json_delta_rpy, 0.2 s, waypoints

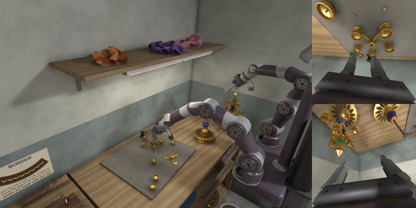R 372 -270 379, 59 -15 -79, 25 97 0, 94. L 657 192 96, 58 -17 -80, 28 96 0, 42. Base. Camera -61 1011 843, 60 -67 -43, -74 -67 2

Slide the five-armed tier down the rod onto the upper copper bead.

{"right": {"position": {"x": 0.9, "y": -0.1, "z": -0.4}, "rotation": {"roll": 0.0, "pitch": 0.5, "yaw": 0.0}}, "left": {"position": {"x": 17.2, "y": 17.2, "z": -32.5}, "rotation": {"roll": -0.5, "pitch": -0.5, "yaw": -14.8}}, "base": {"forward": 0.2, "left": 0.0, "turn_left": 0.0}}
